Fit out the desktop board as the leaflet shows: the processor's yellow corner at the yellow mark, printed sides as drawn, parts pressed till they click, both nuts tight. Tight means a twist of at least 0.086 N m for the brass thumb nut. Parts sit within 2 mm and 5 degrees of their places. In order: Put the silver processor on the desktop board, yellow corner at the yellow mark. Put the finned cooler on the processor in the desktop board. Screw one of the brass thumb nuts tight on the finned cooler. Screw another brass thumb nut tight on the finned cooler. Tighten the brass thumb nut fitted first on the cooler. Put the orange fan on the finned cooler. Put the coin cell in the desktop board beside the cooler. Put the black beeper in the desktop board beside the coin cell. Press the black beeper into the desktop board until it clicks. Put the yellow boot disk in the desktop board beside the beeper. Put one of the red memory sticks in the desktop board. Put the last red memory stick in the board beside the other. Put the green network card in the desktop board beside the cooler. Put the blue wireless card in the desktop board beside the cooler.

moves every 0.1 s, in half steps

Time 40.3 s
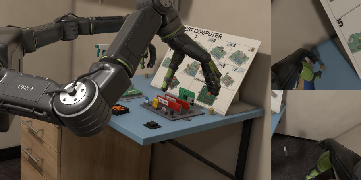C517 R538566483500600500599500515096t515488623i521606624m504606625r487607622l472604602e481564428 L520604700500600499435499424032t515477624i524429625m506429626r490460566l479461559e434560649

L501520502503486500500
L499510498
hold
hold
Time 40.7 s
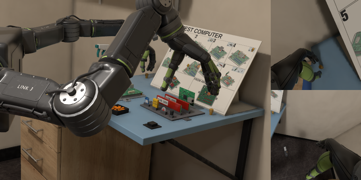C517 R538566483500600500599500515096t515488623i521606624m504606625r487607622l472604602e481564428 L520608700500600500440500420032t515477624i524429625m506429626r490460566l479461559e435562648

hold
L500504497t500495500i500505500m500506500
L502512496
L501516494t500495500i500505500m500506500
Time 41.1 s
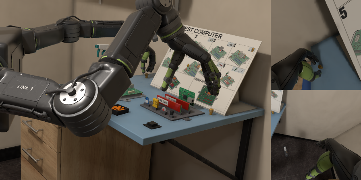C517 R538566483500600500599500515096t515488623i521606624m504606625r487607622l472604602e481564428 L520609700500600500440500420025t515473624i524433625m506434626r490460566l479461559e436562648

L499518496t500496500i500505500m500506500
L499516498t500496500i500505500m500506500
L499510498t500496500i500505500m500506500
Lt500496500i500505500m500506499
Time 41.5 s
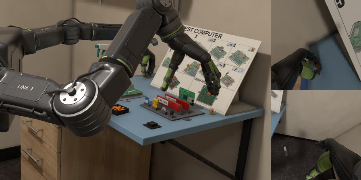C517 R538566483500600500599500515096t515488623i521606624m504606625r487607622l472604602e481564428 L521613700500600500440500420013t515468624i524439626m506441626r490460566l479461559e436564648

Lt500496500i500505500m500506499
Lt500496500i500506500m500506500
Lt500499500i500503500m500501500
Lt500494498i499502499m500502498r500500499
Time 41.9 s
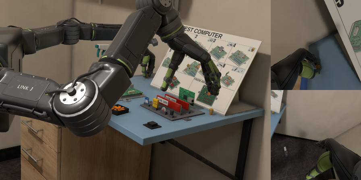C517 R538566483500600500599500515096t515488623i521606624m504606625r487607622l472604602e481564428 L521613700500600500440500420008t515468625i524443626m506445626r490460566l479461559e436564648

Lt501489497i499503498m500503497r500500497l500500498
Lt501490497
Lt500492497r500500497l501500497
Li499505498r500500497
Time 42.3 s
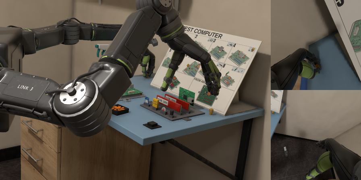C517 R538566483500600500599500515096t515488623i521606624m504606625r487607622l472604602e481564428 L521613700500600500440500420007t516465624i524442626m507445625r490460563l479461557e436564648

Lt500493498r500500497l501500498
Lr500500497l500500498
L497492500
L497486500i499504499r500499497l500500498
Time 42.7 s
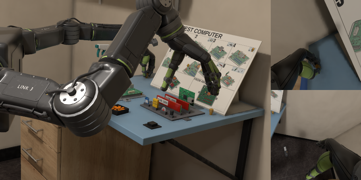C517 R538566483500600500599500515096t515488623i521606624m504606625r487607622l472604602e481564428 L521613700500600500440500420007t515466624i524443625m507445625r490460560l479461554e436564648

L498474497502498499500e503482500
L498460497502496499500
L491434494500492500500t501492498r500499499l500499499
L478416491500488500500
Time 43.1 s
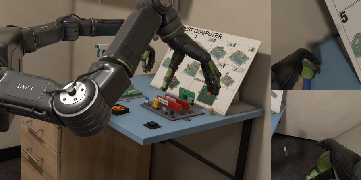C517 R538566483500600500599500515096t515488623i521606624m504606625r487607622l472604602e481564428 L520605700500600500442500418007t515466624i524443626m507445625r490459558l479460553e435559648

L449420486500486500500
L419440478498484501500r499499499l500499499
L399468476498484501500t501491497i499505498m499504498
L397492472500484500500t501489497i499506498m499505498l500499499
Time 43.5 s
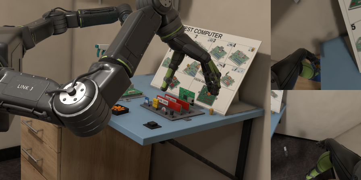C517 R538566483500600500599500515096t515488623i521606624m504606625r487607622l472604602e481564428 L505592696500600500452500412007t516466624i524443626m506445625r490458557l478459552e419557654

L415508476500488500500r500499499
L440514483500492503500
L470514490
L491510494498498501500
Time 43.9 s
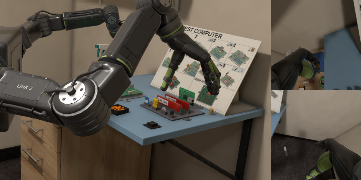C517 R538566483500600500599500515096t515488623i521606624m504606625r487607622l472604602e481564428 L491595692500600501458501409006t516465624i524443626m506446625r490457556l478458551e406561657

Lt500493498i499505498m500503499
hold
hold
B501496500
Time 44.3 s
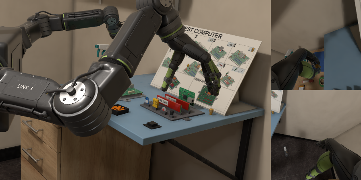C517 R538566483500600500599500515096t515488623i521606624m504606625r487607622l472604602e481564428 L491596692500600500459500409006t515465624i524443625m506445625r490457556l478458551e406561657

B504486500
B509471500
B513458499
B515450499
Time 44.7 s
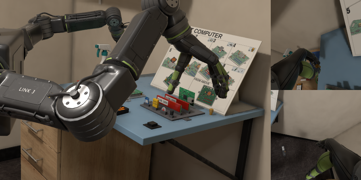C517 R542566473500600500599500515096t515488623i521606624m504606625r487607622l472604602e485564417 L496596682500600500459500409006t515465624i524443625m506445625r490457556l478458551e411561647

B515447499
B515451500
B512459500
B508472500
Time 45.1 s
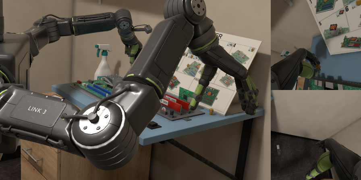C517 R552566451500600501599500514096t515488623i521606624m504606625r487607622l472604602e495564397 L506595661500600501459500409006t515465624i524443625m506445625r490457556l478458551e420561627

B504487499
hold
hold
hold
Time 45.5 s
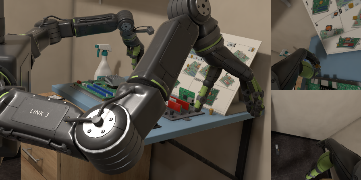C517 R553566450500600500599500514096t515488623i521606624m504606625r487607622l472604602e496564394 L507596659500600500459500409006t515465624i524443625m506445625r490457556l478458551e421561624

hold
hold
hold
hold
